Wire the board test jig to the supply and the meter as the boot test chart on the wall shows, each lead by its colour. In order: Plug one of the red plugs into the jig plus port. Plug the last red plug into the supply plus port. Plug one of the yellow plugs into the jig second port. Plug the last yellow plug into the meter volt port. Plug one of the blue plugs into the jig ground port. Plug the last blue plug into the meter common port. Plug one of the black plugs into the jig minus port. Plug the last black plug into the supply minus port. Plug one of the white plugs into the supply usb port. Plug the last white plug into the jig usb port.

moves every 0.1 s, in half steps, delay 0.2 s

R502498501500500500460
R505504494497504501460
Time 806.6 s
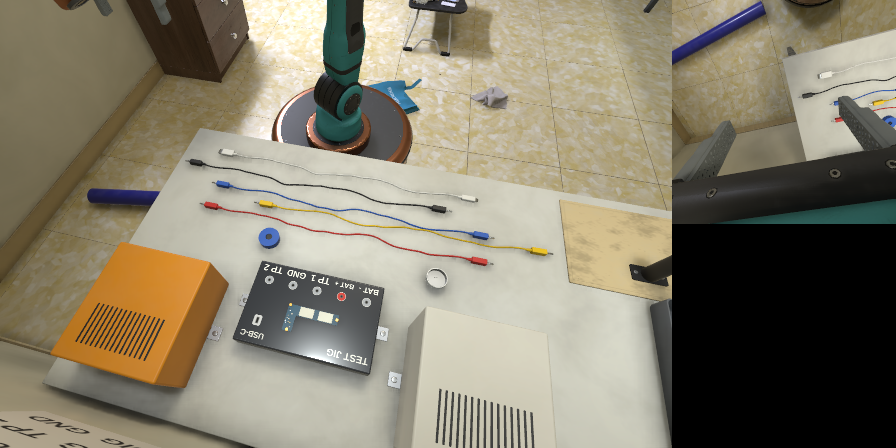C560 R405577402500600500597500475110

R510510485495512502460
R517522470489522504460
R523532458484530506460
R526538446480536508478
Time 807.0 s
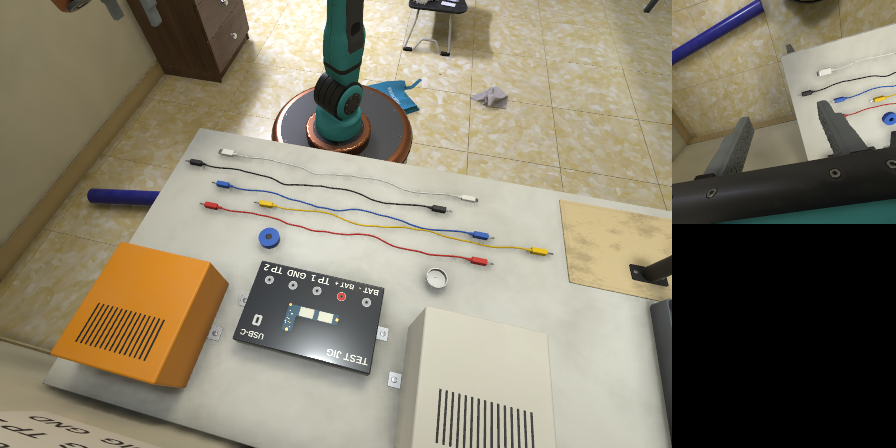C560 R406579400499600497595500469048

R531542441479540512500
R531542440479542512500
R530544439478542514500
R527546440480542515500
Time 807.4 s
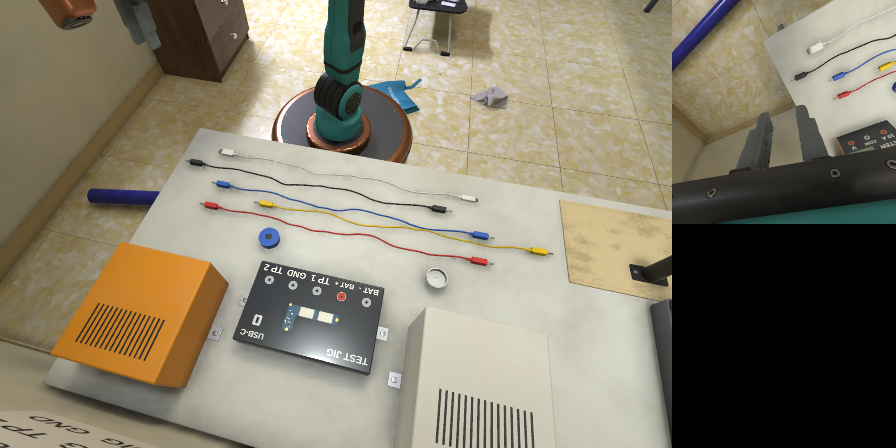C560 R410585391493599489588501452026

R527546440479542516500
R529544441481544517500
R528544442482544518500
R528542442484544519500
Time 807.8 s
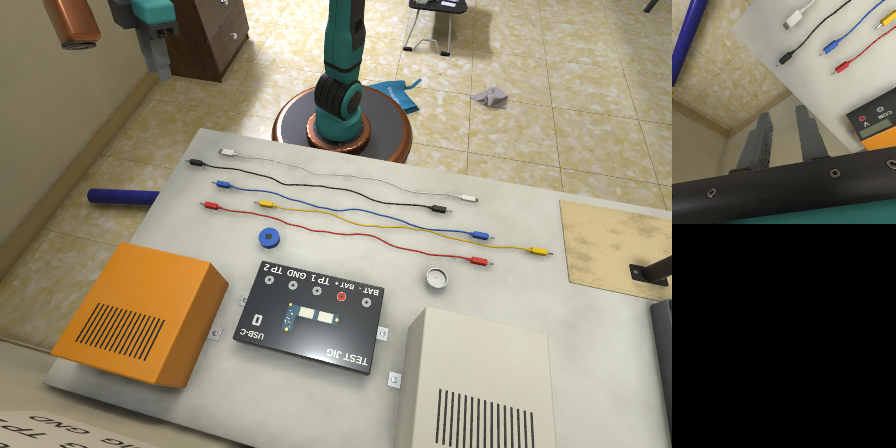C560 R415594380479596480571500429026

R526544442485542522500
R528544442485542522500
R527544444487542523500
R526542446490542522500
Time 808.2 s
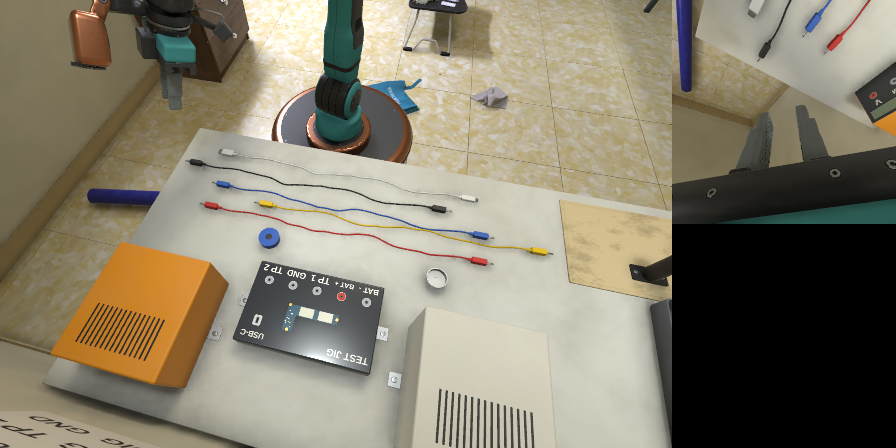C560 R419601371465591479553501415026

R526542446491542522500
R526544446493542523500
R525542448493542523500
R527542449495542524500
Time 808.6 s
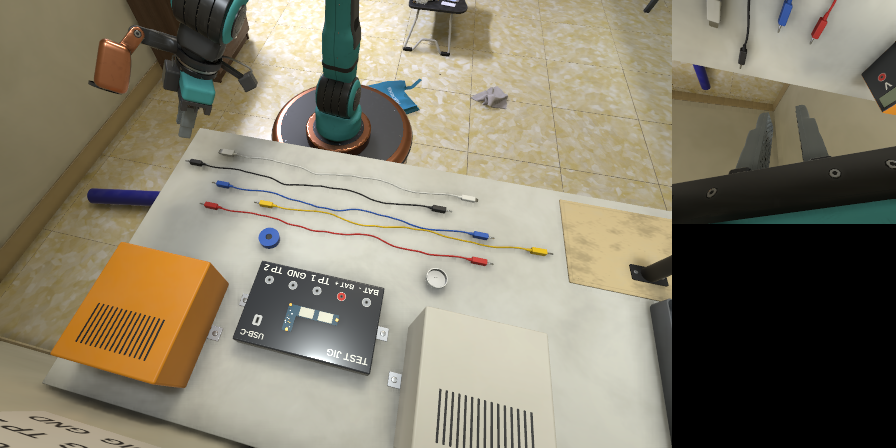C560 R423610360447584486527501404026

R527542449497542525500
R529544450499544524500
R529544450499544524500
R522554455500542522500
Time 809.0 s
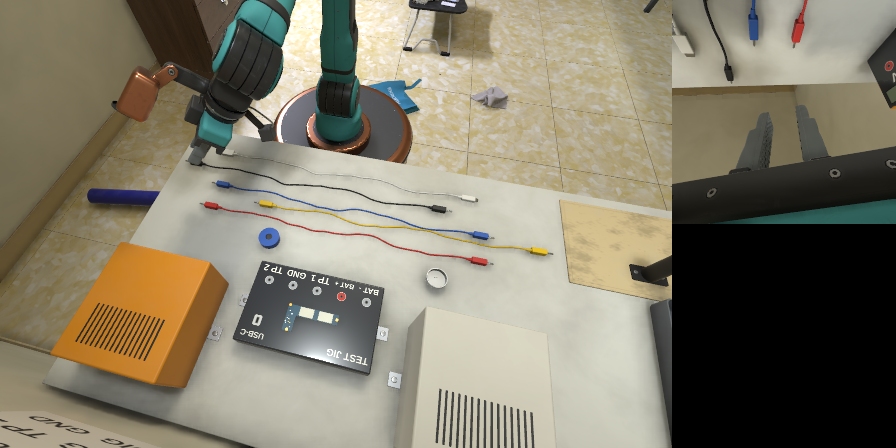C560 R428617351434575499503500400026

R512570461503536521500
R499580475504528515500
R488580488502518510500
R487558500
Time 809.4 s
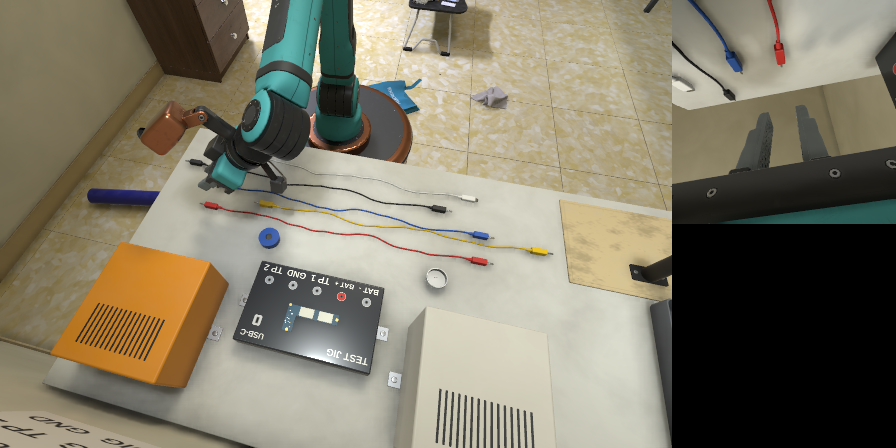C560 R431628344427566515480500402026

R489532504
hold
hold
hold
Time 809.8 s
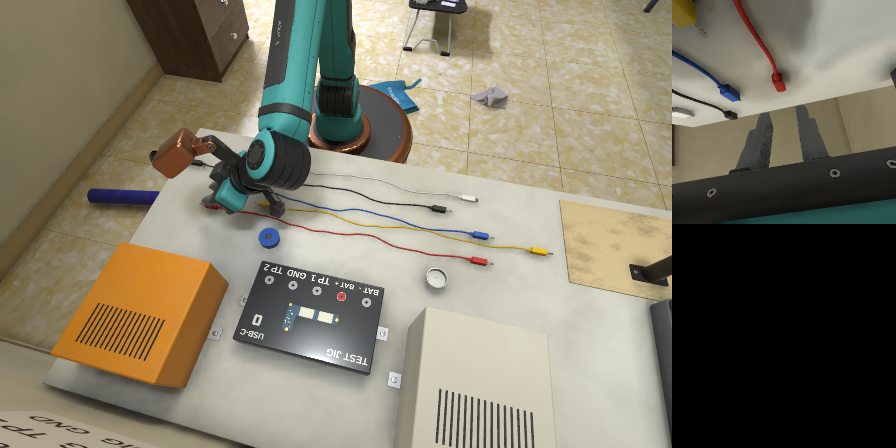C560 R429636344426565518477500403026

hold
hold
hold
R501496503
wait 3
R492514503
R484530506
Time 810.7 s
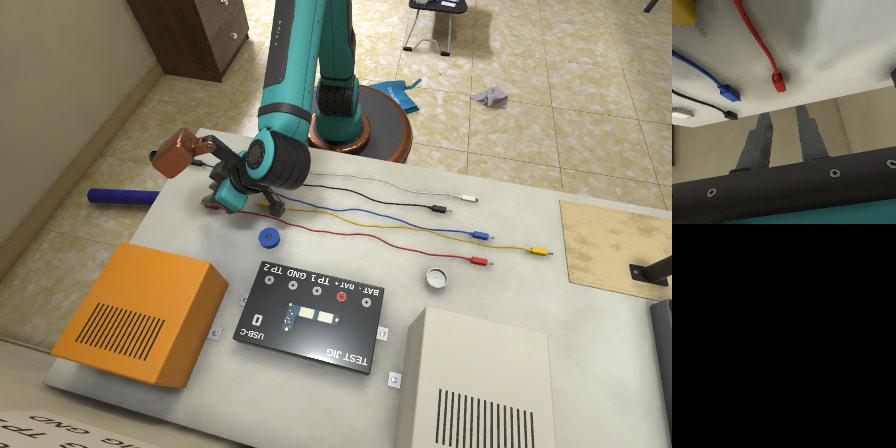C560 R429636344426565518477500403026

R480542506
R481544507501502498500
R487538505
R492530503
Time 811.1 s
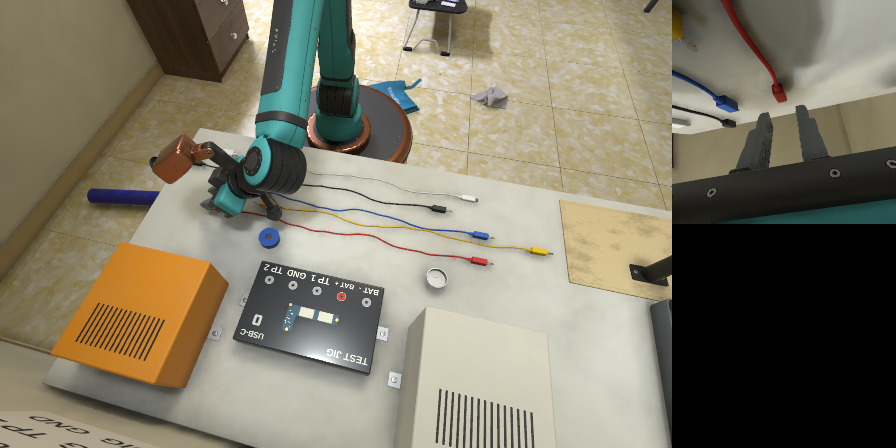C560 R426641344426565518477500403026

R496518503500500500500
hold
R501500503
hold
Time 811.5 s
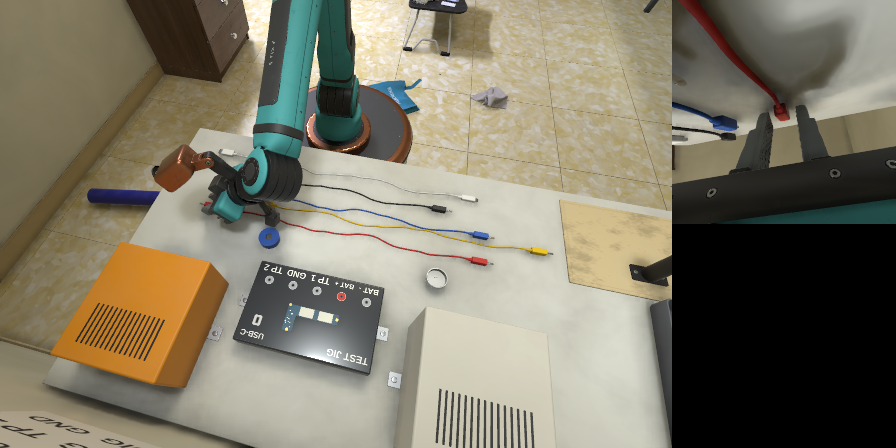C560 R425646345427565518476500403026

hold
R501498503500500500474
hold
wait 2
R500484500
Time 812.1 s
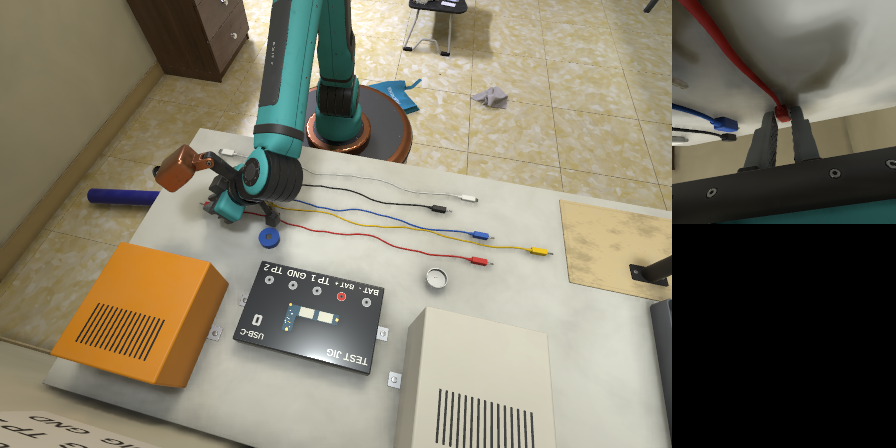C560 R425646345427565518476500403012

R500462500
R507436499499502497500
R519414498496508489500
R535414492494514480500
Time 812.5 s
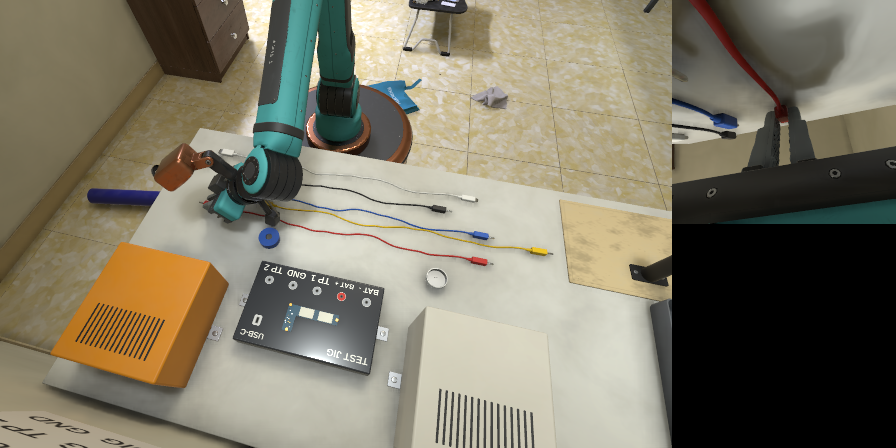C560 R425644345427565519476501403011

R548426488490520471500
R556442485488524465500
R561452483486526464500
R563454484484526464500
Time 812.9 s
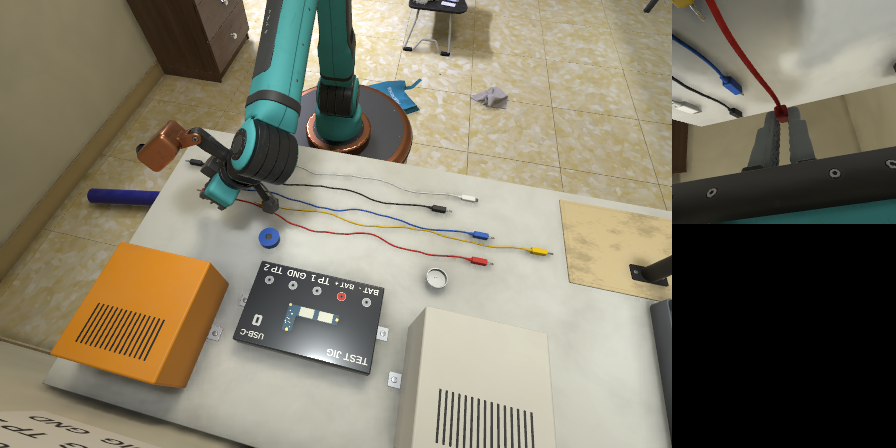C560 R431630343437574521468500405011

R564454482483526463500
R564452482481526462500
R563452479480526464500
R564454478479526465500
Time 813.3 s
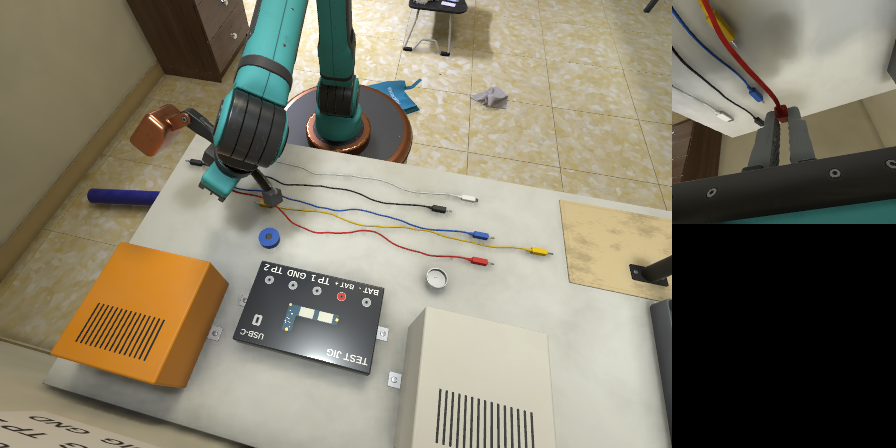C560 R441623340457588522454500411011

R564456478476526466500
R563460475476526466500
R564464473474526467500
R562470468474526467500
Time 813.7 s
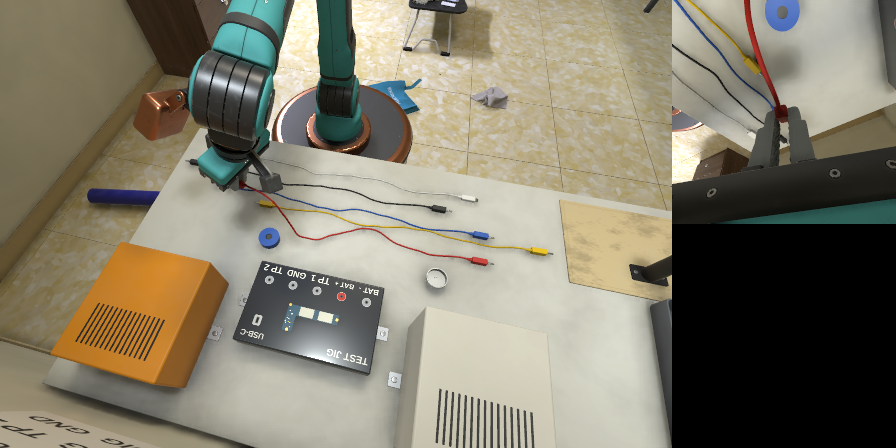C560 R452615336478596515441500419011

R563478466473526469500
R561486461472526471500
R561494456469526472500
R560500454468526474500
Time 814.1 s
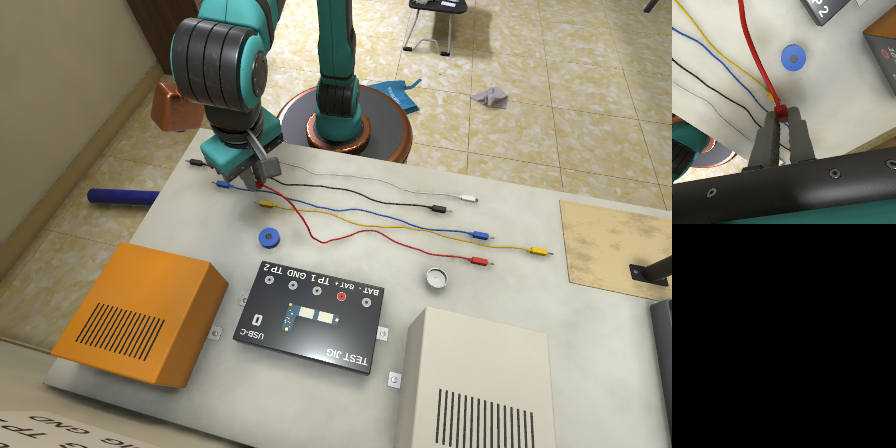C560 R463611331498600502430500429011

R559508451467526473500
R560514449467526475500
R560516445465526476500
R560518445464526478500
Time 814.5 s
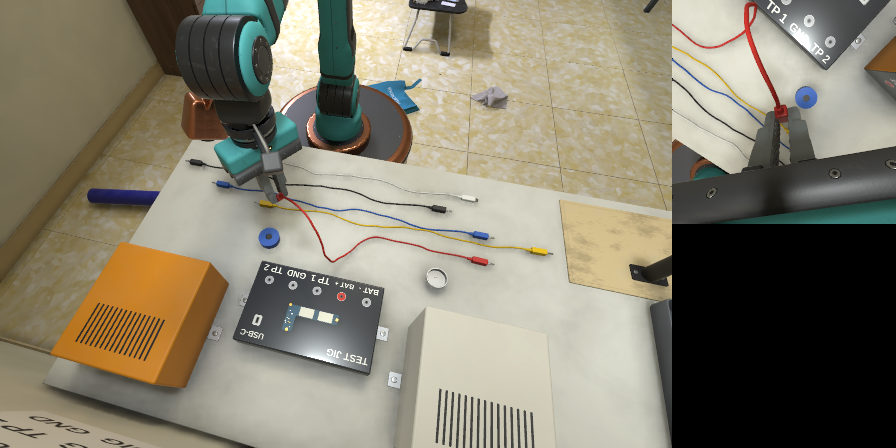C560 R473611323512598484420500440011

R558518444463526480500
R556518445462528482500
R556518445462528482500
R554528444463526484500
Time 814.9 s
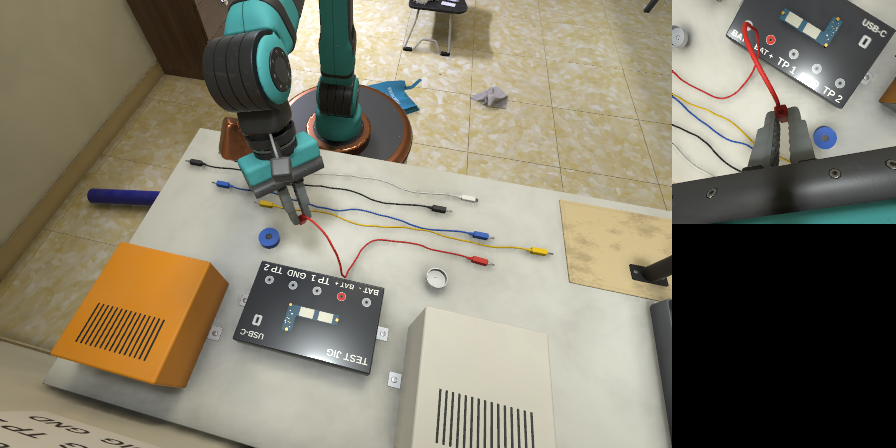C560 R483614313520591463412500452011

R549548444467522486500
R538564449475516492500
R526570459485510495500
R514558476492506498500
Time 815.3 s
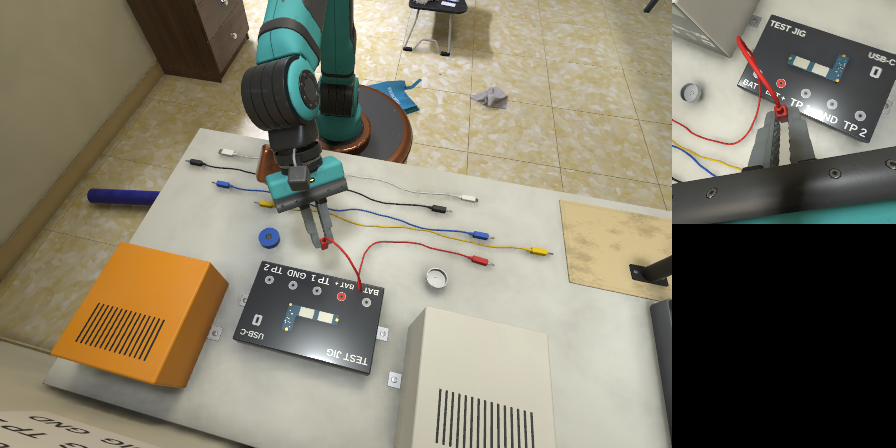C560 R491618305521580444407500464011

R506536487
hold
hold
hold
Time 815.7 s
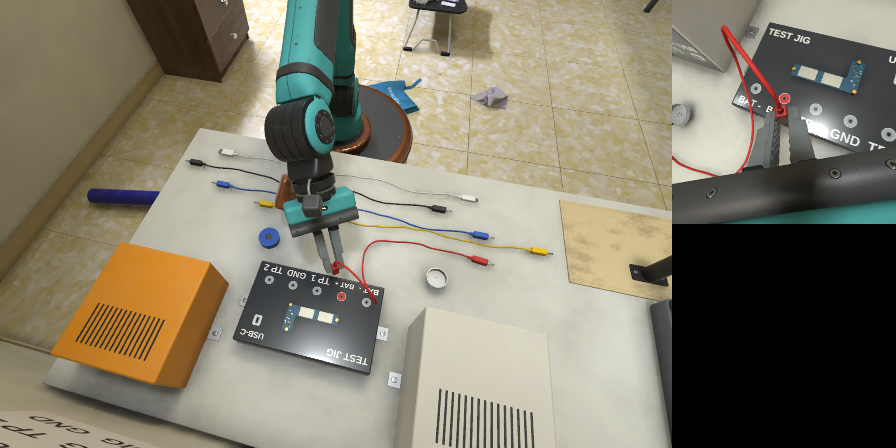C560 R495628299520576438405500469011

hold
R505504485
R510508469498500499500
R516514459496500498500
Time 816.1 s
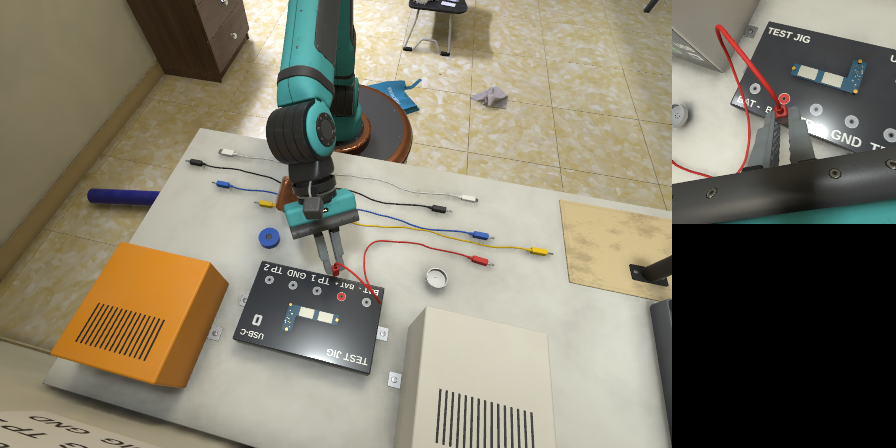C560 R495629298520576438405500469011

R514514462
R508512475
R504512487
R502512496
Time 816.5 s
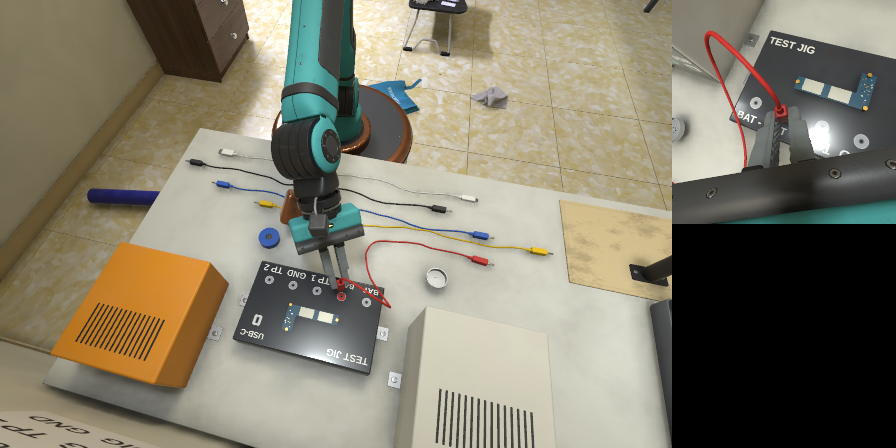C560 R497631292521575437405500469011

R500512500
R499516502
R499520502
R499526502
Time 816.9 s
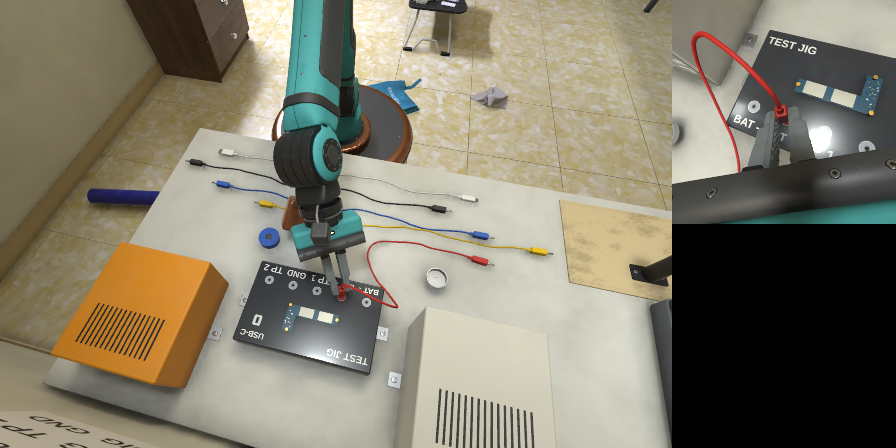C560 R497634291521575437405500469011

R501528503
R501522503
hold
R501504503
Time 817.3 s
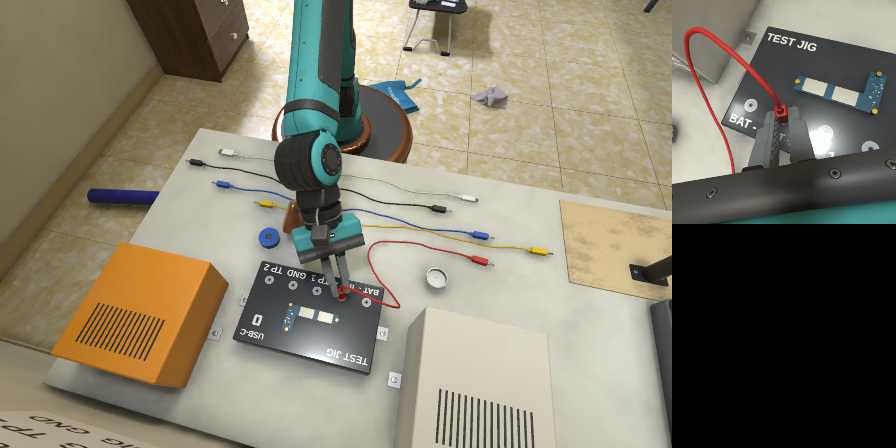C560 R497636291521573435405500469011

R501498503
R501496503
hold
hold
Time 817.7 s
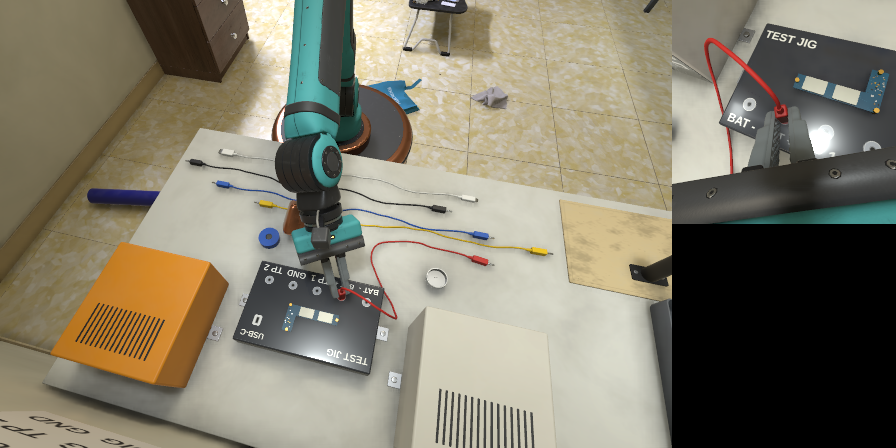C560 R497637291521574436405500469011

R501496503500500500515
hold
hold
hold
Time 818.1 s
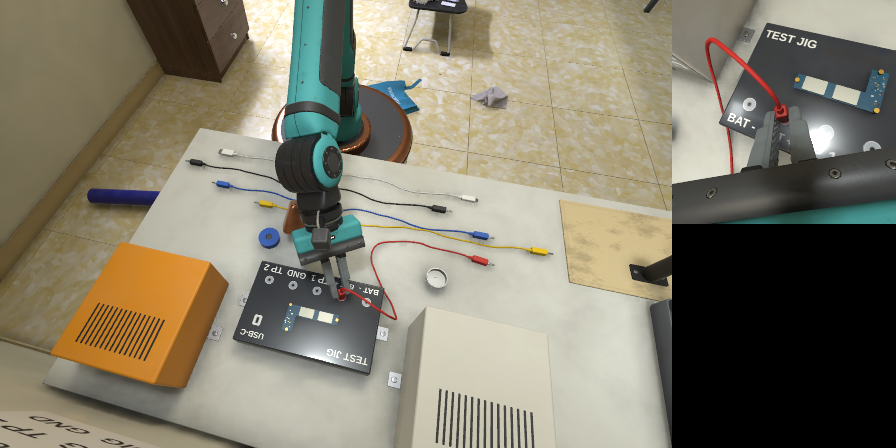C560 R497637291520574436405500469023

R498494504
R496474513
R492446521
R491404529
R492376530502496501500
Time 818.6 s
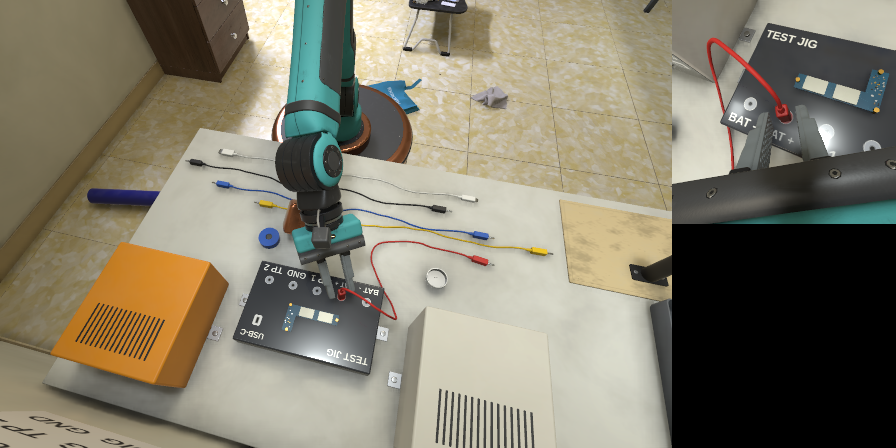C560 R497636291520575437405500469026

R503374530507482503500
R516392530513464504500
R529432527518448509500
R538466523522438510500
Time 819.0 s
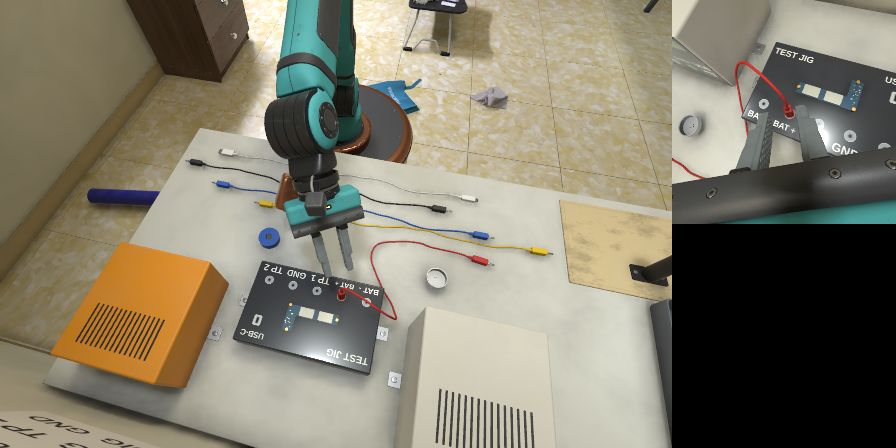C560 R497617297523576439407499464026

R541490520522432515500
R542498518523428518500
R541500520519428520500
R539500521518428522500
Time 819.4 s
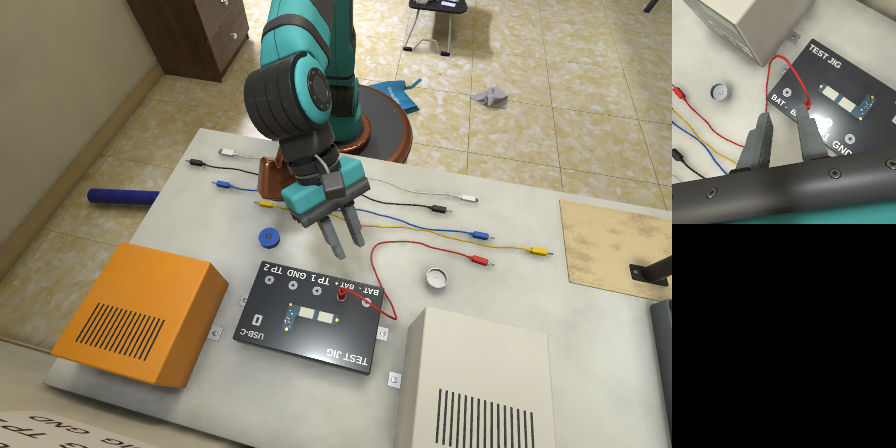C560 R503610300535584459425499434026

R537500520516430523500
R535500519513430524500
R533498518510430525500
R532498517507430526500
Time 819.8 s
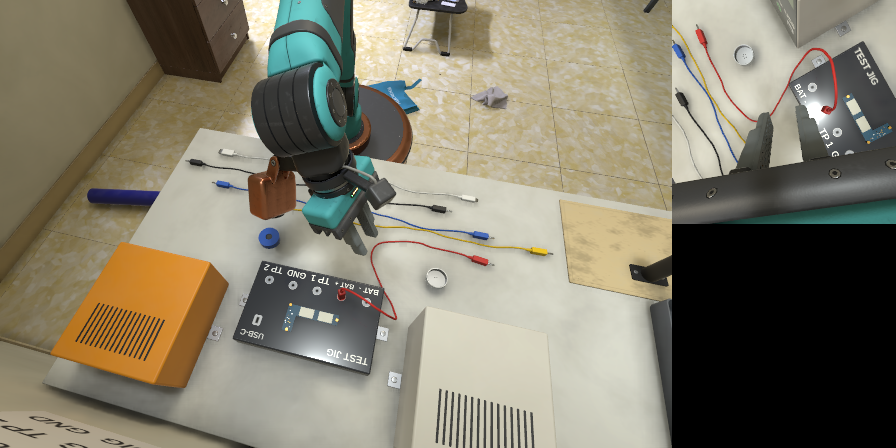C560 R509611303535592483458499409026

R532498516505430527500
R531500515502430528500
R530500512499430529500
R530500512496430527500
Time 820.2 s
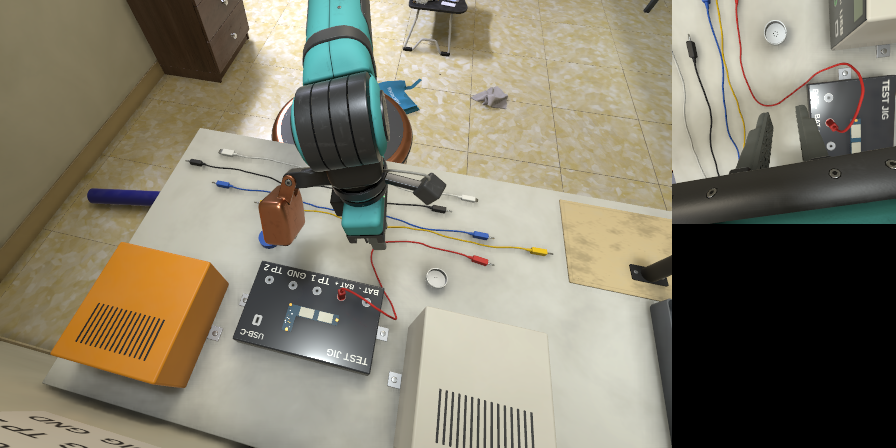C560 R514611306523597499498499400026

R529502509491430527500
R529504509490432526500
R530504508488432525500
R529504505484432523500
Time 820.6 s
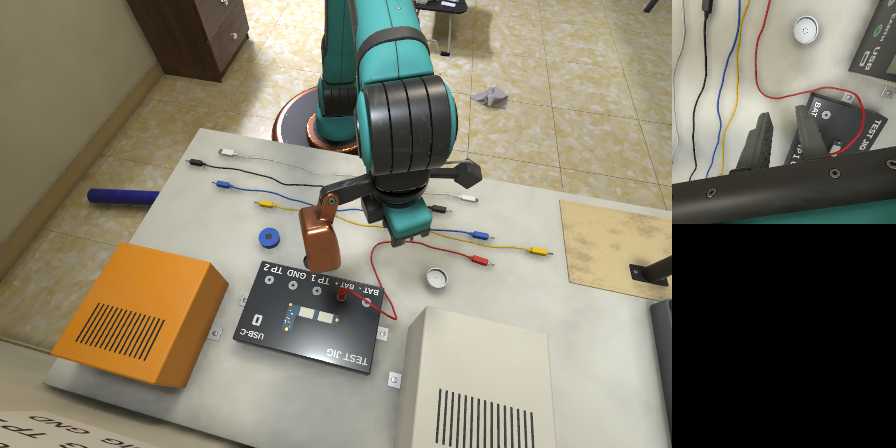C560 R519611307509600503533500406026

R531504504483430521500
R531506504480430519500
R533506505479430516500
R534508503475432515500
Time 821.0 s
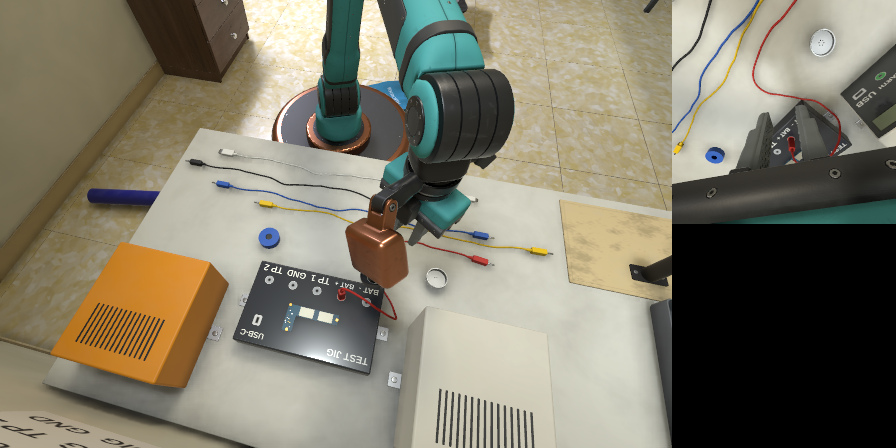C560 R525613308494600494572500430026

R534508503474432512500
R537510502473432509500
R539512501472430507500
R541512502471430504500
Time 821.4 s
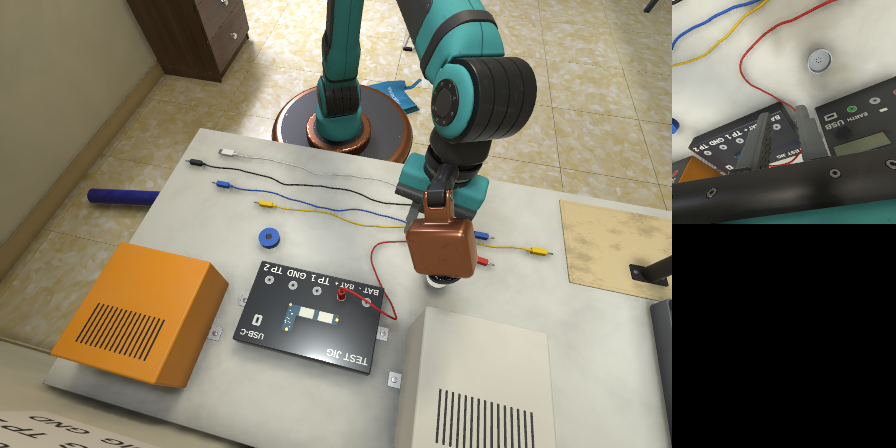C560 R531615308491597477593501464026

R543512503471430499500
R542512505470432497500
R544514506470432492500
R544514506471432491500
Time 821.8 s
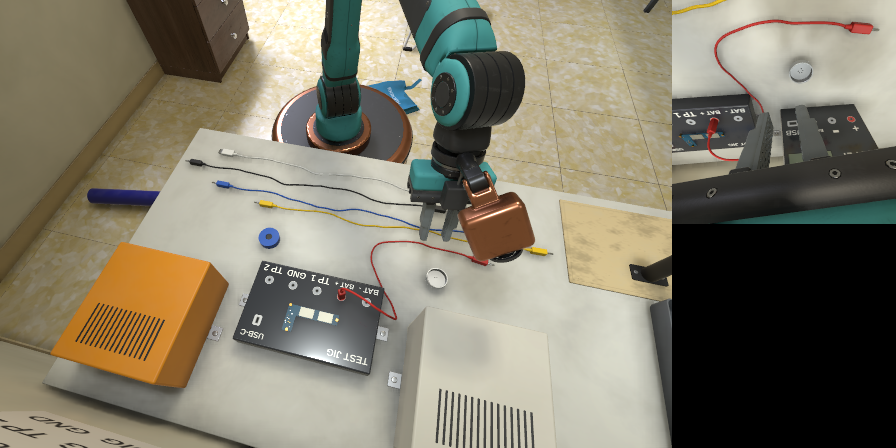C560 R537617308499592462600501500026

R546514507472430489500
R548514507473430487500
R547514509475432483500
R546514511478432481500
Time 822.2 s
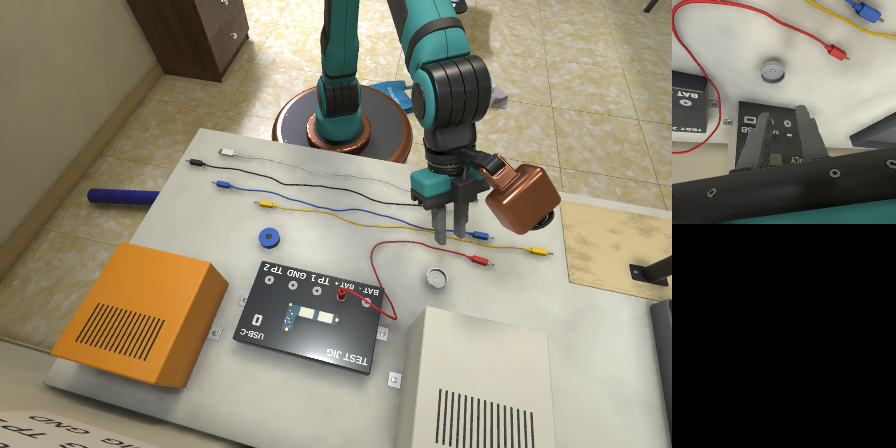C560 R546620309524584451590501544026

R548514512480432477500
R547516514483430476500
R552528512484434474500
R553544510487440476500
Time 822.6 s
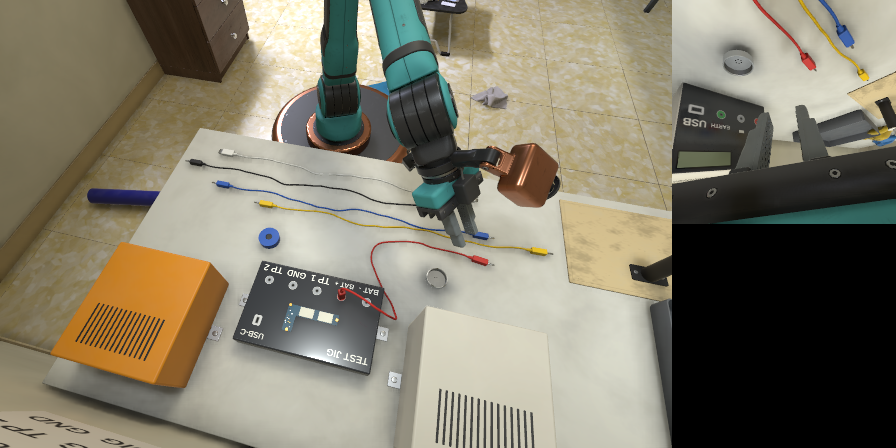C560 R553623311547576454569501572026

R547562503493458481500
R538566499496476489500
R523548498
R511524501
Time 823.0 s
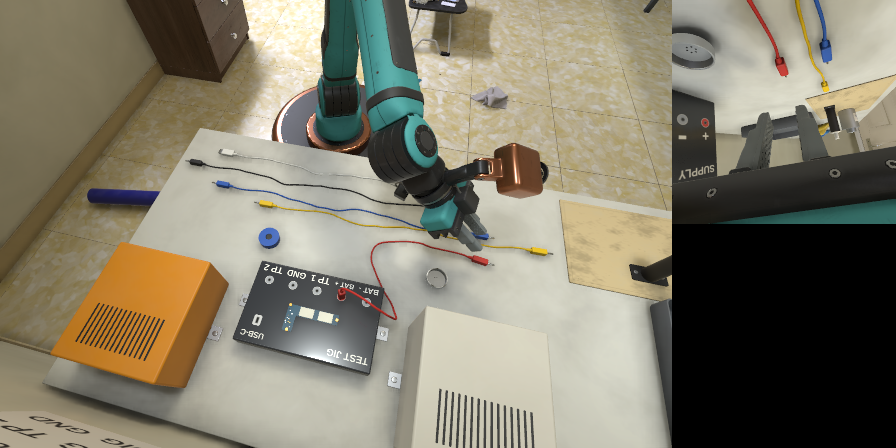C560 R562630312569565469540501592026

R502504501
hold
hold
hold
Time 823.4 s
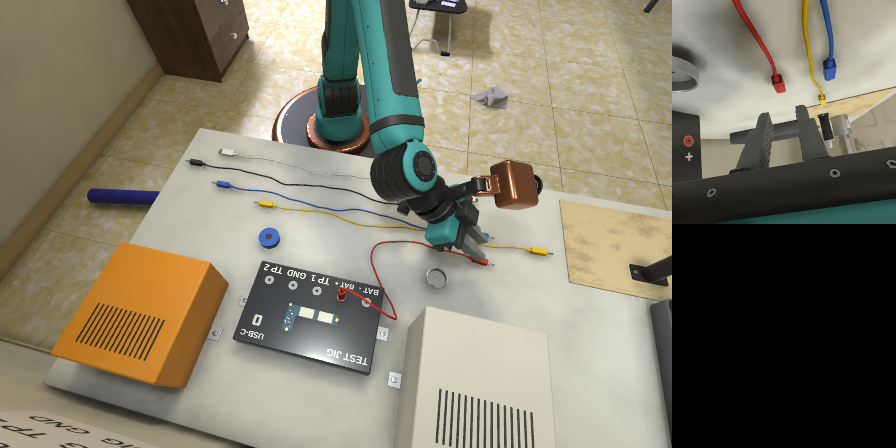C560 R565636312572564472536501593026

R507512499501500498500
R515528496
R518540495
R516540494
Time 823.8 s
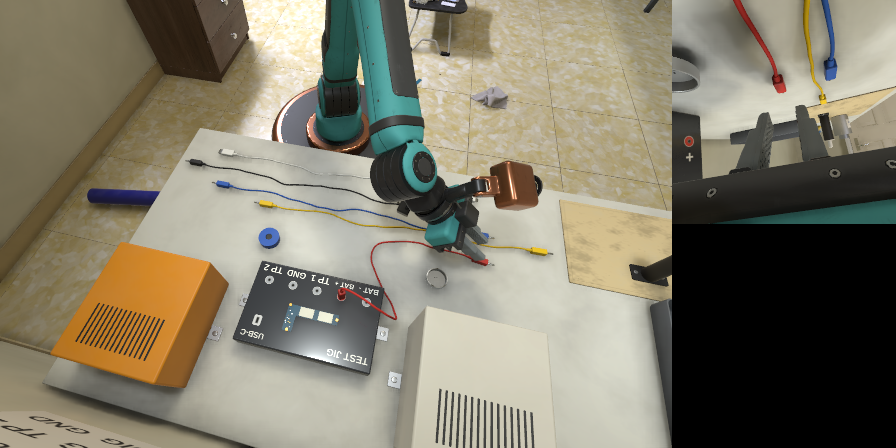C560 R565637311572564472536500593026

R510534498
R504526500
R502516501
R499508502
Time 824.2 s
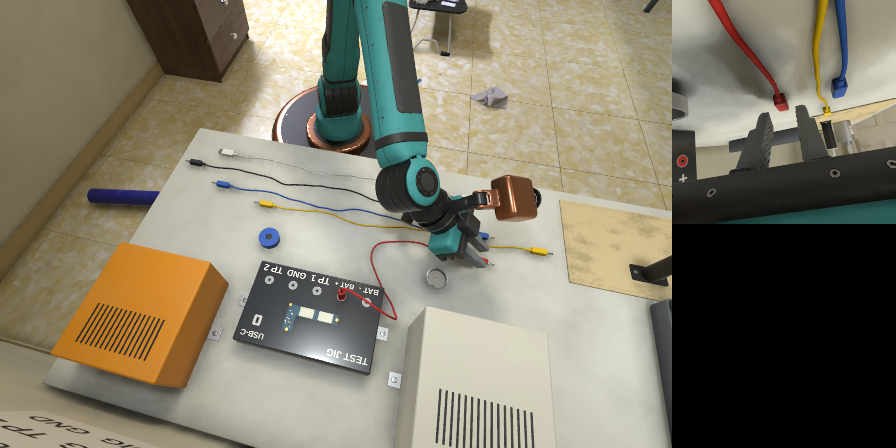C560 R568644310572563472536500593026

hold
hold
hold
R499496502500502500474
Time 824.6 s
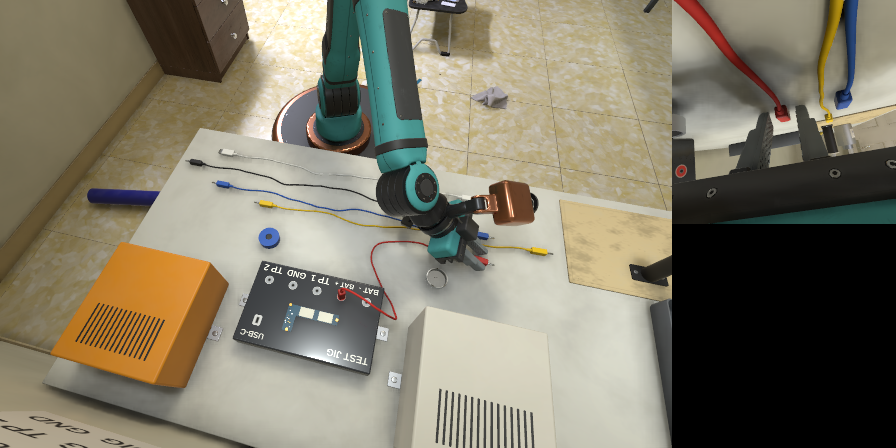C560 R568646310572563472536500593026

hold
hold
hold
R499494502
